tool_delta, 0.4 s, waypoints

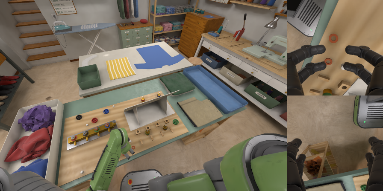R 486 670 48, 0 100 0, -99 0 -10, 126, tips 18 -74 147, 18 74 147, -18 74 147, -18 -74 147. L -123 772 179, -1 100 1, -73 -1 68, 34, tips 18 25 131, 18 -25 131, -18 -25 131, -18 24 131. Base. Camera 828, 0 76 65, 100 0 0

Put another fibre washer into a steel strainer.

R500500500i500500500m500500500r500500500 L502496551501500499499i500500500m500500500r500500500 B500500500
